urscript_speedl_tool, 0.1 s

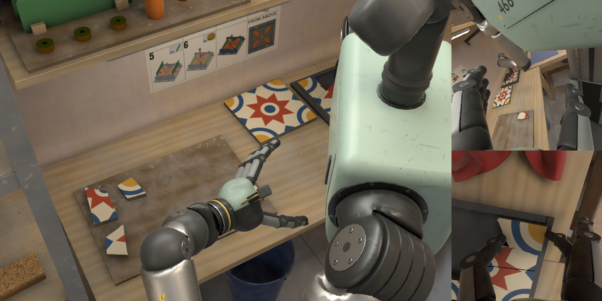R 461 1156 1282, 18 97 14, 70 -2 -72, 64, tips 0 -45 145, 23 87 141, 0 37 147, -23 78 145. L 108 819 659, 73 25 63, 42 56 -71, 126, tips 0 76 145, 23 -74 147, 0 -74 147, -23 -74 147. Camera 1190, 0 74 67, 100 0 0

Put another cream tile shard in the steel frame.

speedl(in_tool([-0.007, -0.002, 0.016, -0.03, 0.01, -0.01]), a=5) # right
rq_move(155) # right
set_thumb([0.000, 0.000, 0.000]) # right
set_index([0.000, 0.000, 0.000]) # right
set_middle([0.000, 0.000, 0.000]) # right
set_ring([0.000, 0.000, 0.000]) # right
speedl(in_tool([0.000, 0.000, 0.000, 0.00, 0.00, 0.00]), a=5) # left
rq_move(0) # left
set_thumb([0.000, 0.000, 0.000]) # left
set_index([0.000, 0.000, 0.000]) # left
set_middle([0.000, 0.000, 0.000]) # left
set_ring([0.000, 0.000, 0.000]) # left
